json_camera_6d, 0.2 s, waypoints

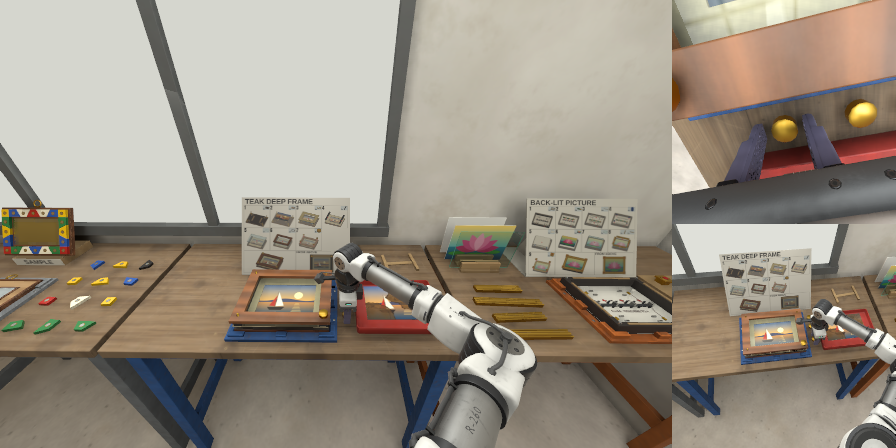R 34 284 748, 0 87 50, -1 -50 87, 41. Base. Camera 629, 0 -86 -51
{"arm": {"position": [0.034, 0.284, 0.748], "rotation": [-1.000, 0.006, -0.006, -0.008, -0.502, 0.865], "gripper": 0.041}, "base": [0.000, 0.000, 0.000]}

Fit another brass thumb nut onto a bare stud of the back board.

{"arm": {"position": [0.034, 0.284, 0.748], "rotation": [-1.000, 0.004, -0.003, -0.005, -0.502, 0.865], "gripper": 0.021}, "base": [0.000, 0.000, 0.000]}
